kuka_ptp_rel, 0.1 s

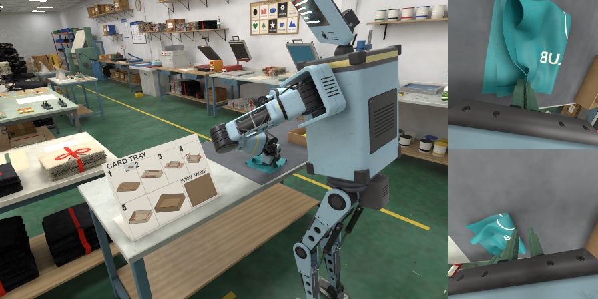R joints 83 12 -86 74 -98 90 55, 460 -32 908, -17 0 -98, 13 -99 -2, 20. L joints 68 43 -104 122 -146 46 -75, 307 69 821, 20 -48 -85, 11 -86 51, 2. Torso joints 505. Base. Camera -525 1073 1474, 71 -58 -40, -64 -76 -5

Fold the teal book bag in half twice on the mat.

R: PTP_REL {A1 0.01, A2 0.03, A3 0.00, A4 0.07, A5 0.00, A6 0.00, A7 0.04}
L: PTP_REL {A1 0.18, A2 0.79, A3 -0.14, A4 0.14, A5 0.31, A6 -0.52, A7 -0.57}
L: GRIP(0.0)
